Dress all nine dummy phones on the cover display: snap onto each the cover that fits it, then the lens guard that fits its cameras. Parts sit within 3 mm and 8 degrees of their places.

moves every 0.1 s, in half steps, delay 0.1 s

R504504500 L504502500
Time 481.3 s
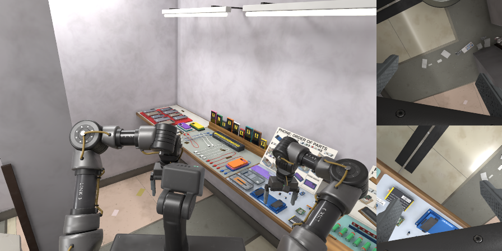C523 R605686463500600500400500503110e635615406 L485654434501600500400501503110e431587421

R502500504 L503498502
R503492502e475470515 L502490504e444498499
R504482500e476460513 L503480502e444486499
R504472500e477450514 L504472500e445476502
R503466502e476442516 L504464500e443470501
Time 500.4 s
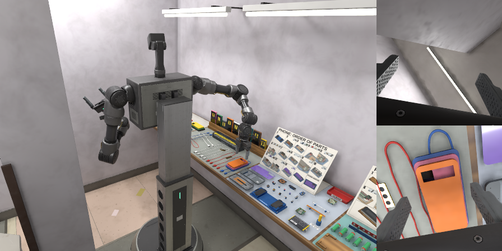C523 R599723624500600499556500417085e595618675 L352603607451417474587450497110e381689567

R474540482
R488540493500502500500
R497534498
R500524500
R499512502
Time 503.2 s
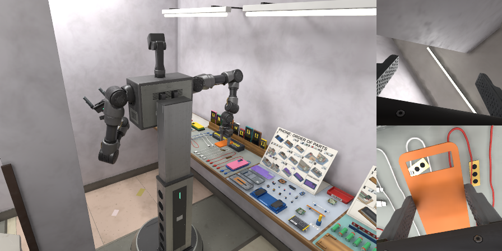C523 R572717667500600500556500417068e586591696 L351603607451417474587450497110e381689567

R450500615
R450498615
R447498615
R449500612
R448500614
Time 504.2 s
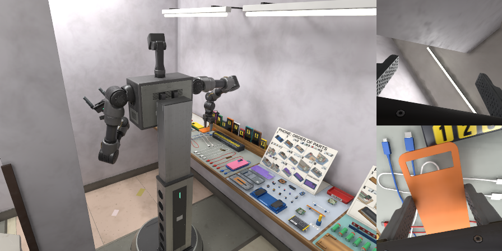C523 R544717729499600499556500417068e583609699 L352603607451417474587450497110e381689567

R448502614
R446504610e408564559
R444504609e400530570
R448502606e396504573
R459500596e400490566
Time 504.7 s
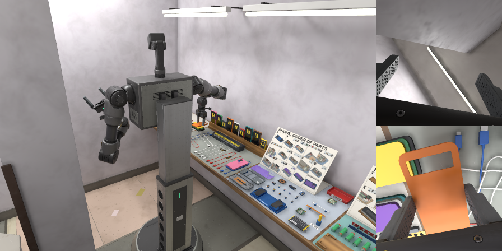C523 R529717759499600499557499418068e562629713 L352603607451417474587450497110e381689567

R471498576e414490551
R483498552
R493500526
hold
hold
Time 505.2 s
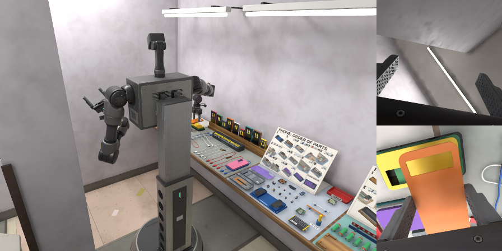C523 R521717776500600499557500418068e542627724 L351603607451417474586450497110e381689566

R503502499
hold
hold
B504500500
B511500500
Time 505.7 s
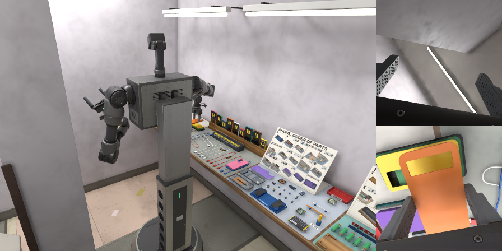C523 R522717777500600500557500418068e542627724 L351603607451417474587450497110e381689566

B518500500
B525500499
B534500495
B542499493
B546500497
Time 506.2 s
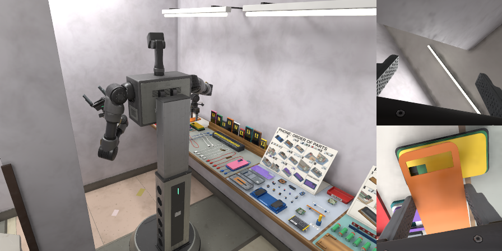C523 R516718788500600499557500418068e536627733 L347602617452416474587451497110e375689574

B551500502
B556500502
B560500502
B564500502
B568500500
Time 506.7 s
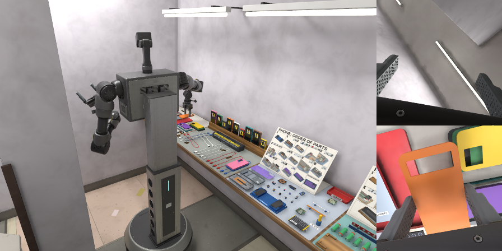C523 R498716808501600500557500418068e519627756 L327604638450417473586449496110e359689599

B570500500
B572500501
B573500500
B574500500
B572500500
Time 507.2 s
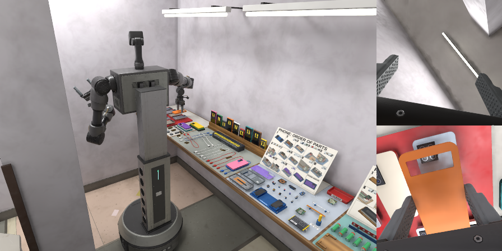C523 R477717840500600500557500418068e498627788 L306604671451417474586450497110e337689630

B569500500
B565500500
B564500500
B560500500
B555500500
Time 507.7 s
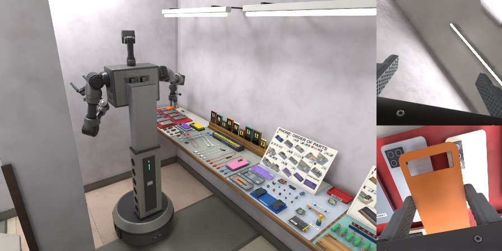C523 R457717870500600500557500418068e477627818 L287603700451417473587450496110e316689661

B550500500
B543500500
B536500500
B530500500
B523500500
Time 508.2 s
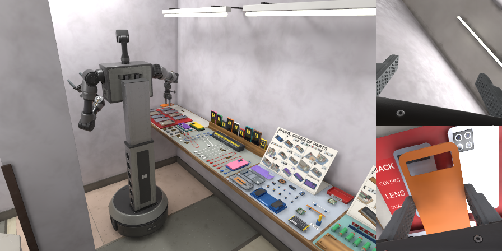C523 R442717892500600499557500418068e462627839 L272603722451417474587450497110e302689682

B516500500
B508500500
hold
hold
hold
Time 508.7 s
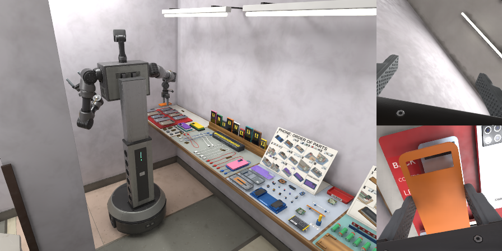C523 R437718900501600499557499418068e460627845 L266604731451417474586450497110e298689687

hold
hold
hold
hold
hold
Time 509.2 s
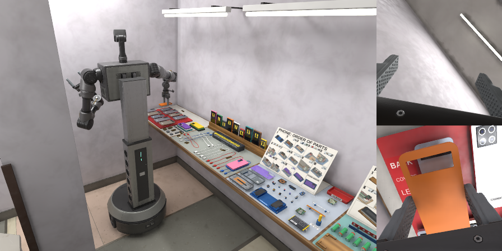C523 R438717898500600500557499418068e461627844 L267603729451417474586450497110e298689686

hold
hold
hold
hold
hold
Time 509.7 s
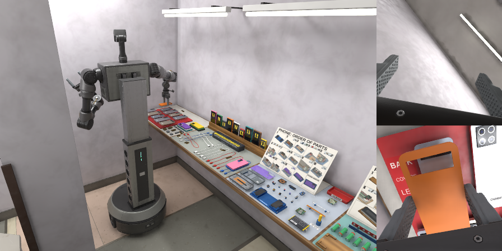C523 R438717898500600500557500418068e461627844 L268603728451417474586450497110e298689686

hold
hold
R506522494
R510544495
R510556495500502500500
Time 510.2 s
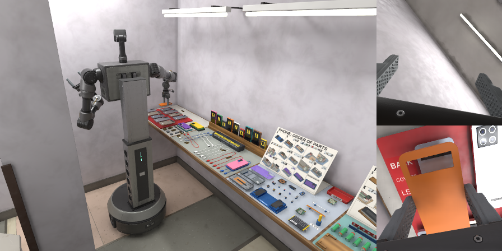C523 R438718898500600500557500418068e460628844 L268603728451417474586450497110e298689686

R507552497
R505538496
R501524494
R501518494
R501520494
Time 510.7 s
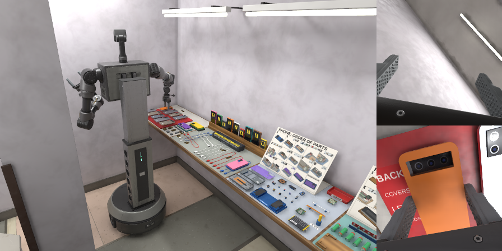C523 R440730898500600499556499417068e454633844 L267603728451417474586450497110e298689686

R500518496
R500514496
R500514496
R500512496
R500508496
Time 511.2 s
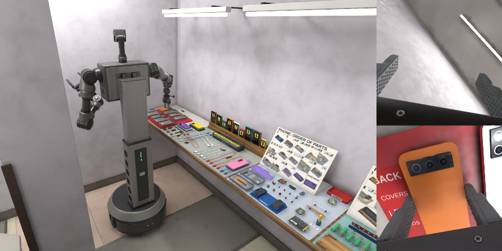C523 R440732898500600499556500417068e451635845 L267603727451417473586450496110e298689686

R500502496500500500514
R500500496500500500507
hold
hold
hold
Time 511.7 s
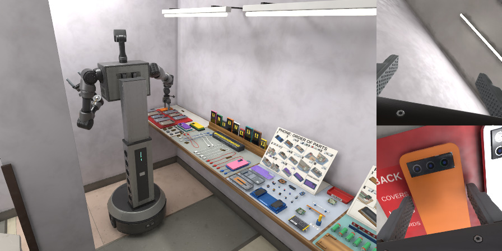C523 R440733898500600499556500417075e452635844 L268603728451417474586450497110e298689686

R501498491
hold
hold
hold
hold
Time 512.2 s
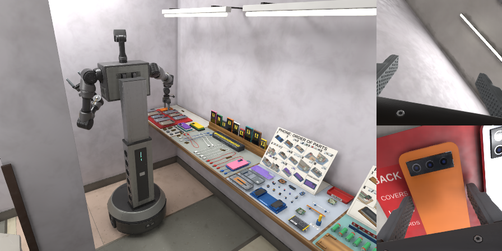C523 R440732898500600499556499417075e452635844 L268603728451417474586450497110e298689686

hold
R501498491
R500500488
hold
hold
R501496494
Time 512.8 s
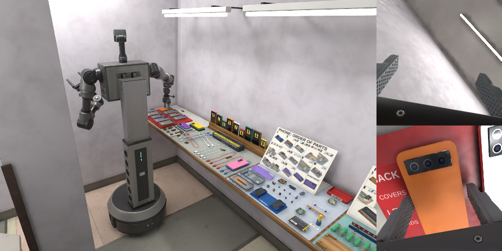C523 R440732897500600499556499417075e454635844 L268603728451417474586450497110e298689686

R501476494
R505458491500498500500
R521454468500488500500
R539464442500476500510
R560476419500468500500
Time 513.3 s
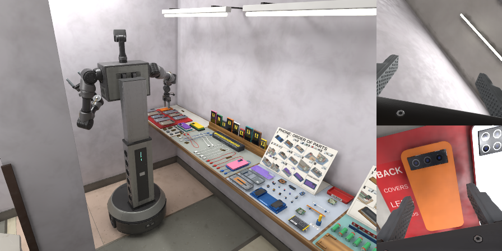C523 R441725895500600499559499419075e462631842 L267603729451417474586450497110e298689686

R568486410499464502500
R573494402499460502500
R572500399499458502500
R572502399499456502500
R574502400500456500500
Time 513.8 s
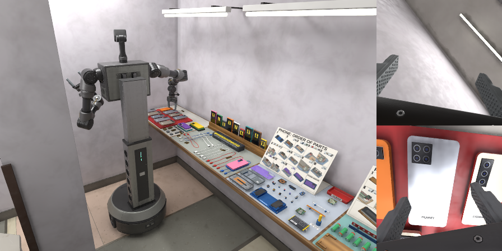C523 R459721872501600500583499444085e489619828 L268603728451417474587450497110e298689686

R574502400500456500500
R575502398499458502500
R577502399499458502500
R577502399499458502500
R577502399500458500500
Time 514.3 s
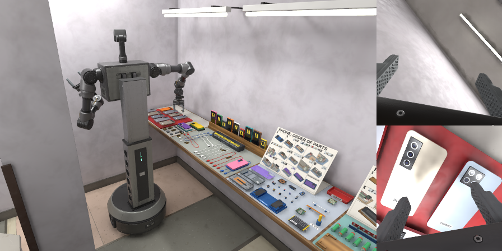C523 R479722846501600500598499481085e502599818 L268603728451417474587450497110e298689686

R578502400500456500500
R576500401500456500500
R575500398499458502500
R571502400501458503500
R572502403502458501500
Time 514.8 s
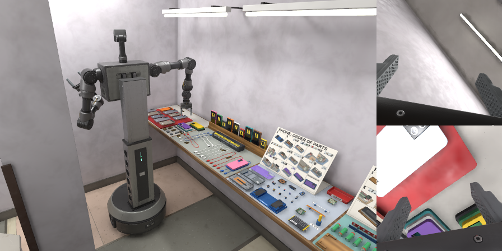C523 R499721819501600499598499521085e503588815 L267603728451417474586450497110e298689686

R569500408500462500500
R563500419500466500500
R548502435502472501500
R534504455502482501500
R517504475500490500500
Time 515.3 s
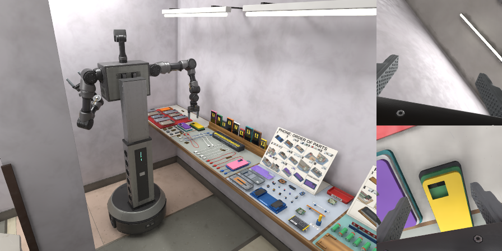C523 R516721798501600500585499552085e505592814 L268603728451417474587450497110e298689686

hold
R501502498
hold
hold
hold
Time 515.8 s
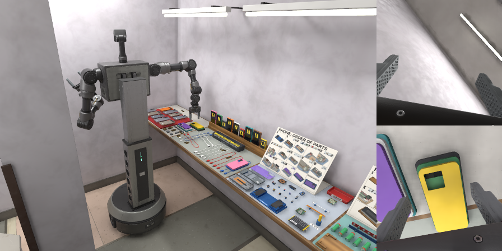C523 R518721795501600500583499556085e505594814 L267603728451417474586450497110e298689686

R503504499
R503504502
R502504501
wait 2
R512508484
R523516469
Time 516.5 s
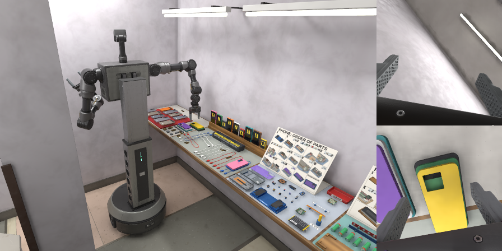C523 R519721795501600500583499556085e505594814 L268603728451417474586450497110e298689686

R528526461
R528536461
R518542474500502500500
R510544487
R505536496
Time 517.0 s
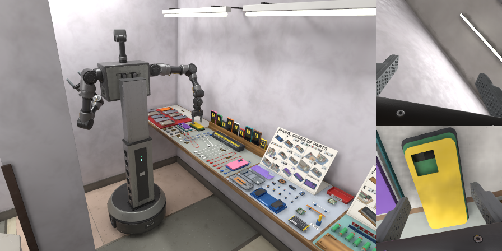C523 R524729787500600500583500555085e506605811 L268603728451417474587450497110e298689686

R502526497
R501514498
hold
R501502498
hold
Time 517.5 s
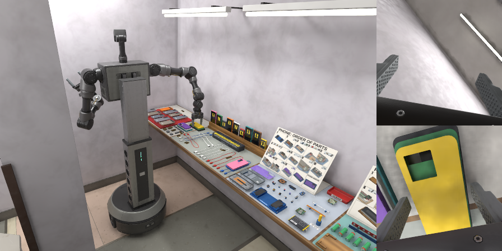C523 R525734787501600500584500555085e506610810 L268603728451417474586450497110e298689686

hold
R501500498
R501498498500500500460
R501498498500500500460
R501500498500500500460
R501502498500500500460
R504500498502500501490
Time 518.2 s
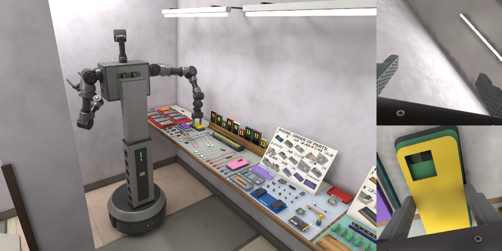C523 R525733787501600500584499555068e506609810 L268603728451417474586450497110e298689686

R504482498502500501490
R498462499500502500490
R475452511500512500500
R447452526500524500500
R424468538500534500500
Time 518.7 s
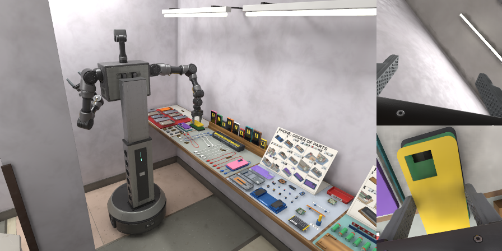C523 R523726788501600501586499552068e506602812 L268603728451417474587450497110e298689686

R410484544499540502500e494446506
R403494549499544502500e497460501
R402498551500544500500
R402500551500542500500
R400504550499542502500
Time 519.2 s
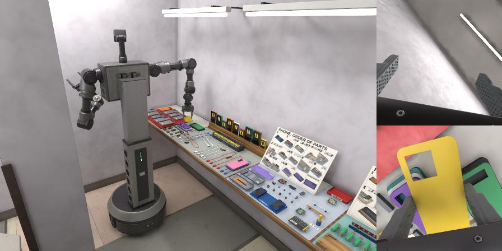C523 R498721800501600500598499517068e505590814 L267603728451417474586450497110e298689686

R402502551500542500500
R402502551500544500500
R402502551500542500500
R401504548500542500500
R407504547500540500500
